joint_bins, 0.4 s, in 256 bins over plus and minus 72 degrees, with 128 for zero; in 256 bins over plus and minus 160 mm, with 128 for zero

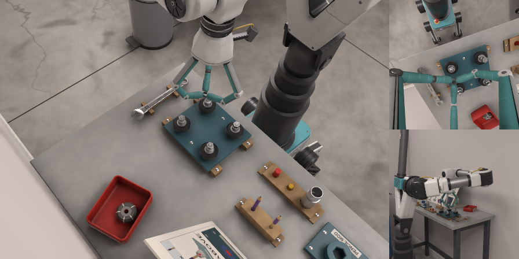R joints 107 31 -91 121 -85 87 -134, 386 -7 67, 8 4 -100, 71 70 9, 10, tips 0 -12 166, 10 6 167, -10 5 167. Torso joints 263. Camera 720 312 705, -36 -37 -86, -77 63 6

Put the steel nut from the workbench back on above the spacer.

126 127 127 127 128 129 119 9 128 128 128 129 127 128 128 128 128 128
